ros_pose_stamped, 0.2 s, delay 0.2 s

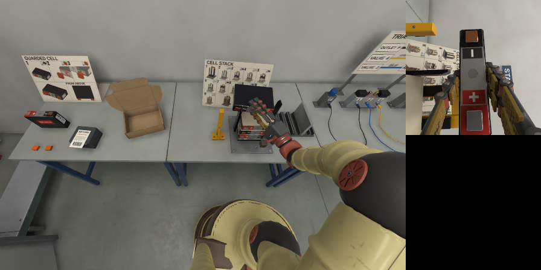R 544 64 336, 78 63 3, -4 -1 100, 44. Base. Camera 44 204 893, 50 9 -86, 17 -98 0
pose: {position: {x: 0.5440, y: 0.0636, z: 0.3361}, orientation: {x: 0.293, y: 0.630, z: 0.646, w: 0.316}}
gripper: {position: 0.0443}
base: {forward: 0.0000, left: 0.0000, turn_left: 0.000}

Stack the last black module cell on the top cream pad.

pose: {position: {x: 0.5310, y: -0.0125, z: 0.3337}, orientation: {x: 0.258, y: 0.650, z: 0.663, w: 0.267}}
gripper: {position: 0.0347}
base: {forward: 0.0000, left: -0.0001, turn_left: 0.000}
